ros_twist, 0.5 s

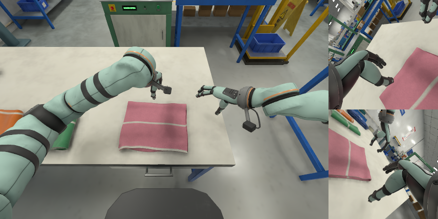R 454 -159 912, 21 25 -95, 63 70 33, 79, tips 12 -6 105, 17 86 105, 3 86 105. L 506 30 918, -3 2 -100, -97 25 3, 39, tips 13 -14 105, 17 -65 105, 4 -65 105. Base. Head 0 46. Camera 165 -1 1307, 56 0 -83, 0 -100 0

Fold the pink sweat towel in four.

right_twist: {linear: {x: -0.030, y: 0.017, z: -0.029}, angular: {x: 0.13, y: -0.09, z: 0.49}}
right_gripper: {position: 0.081}
right_thumb: {thumb_x: 0.000, thumb_y: 0.000, thumb_z: 0.000}
right_index: {index_x: 0.000, index_y: 0.000, index_z: 0.000}
right_middle: {middle_x: 0.000, middle_y: 0.000, middle_z: 0.000}
left_twist: {linear: {x: 0.004, y: -0.094, z: -0.040}, angular: {x: 0.12, y: 0.41, z: -0.16}}
left_gripper: {position: 0.038}
left_thumb: {thumb_x: 0.000, thumb_y: 0.000, thumb_z: 0.000}
left_index: {index_x: 0.000, index_y: 0.000, index_z: 0.000}
left_middle: {middle_x: 0.000, middle_y: 0.000, middle_z: 0.000}
cmd_vel: {linear: {x: 0.000, y: 0.000}, angular: {z: 0.000}}
head: {pan: 0.00, tilt: 0.00}
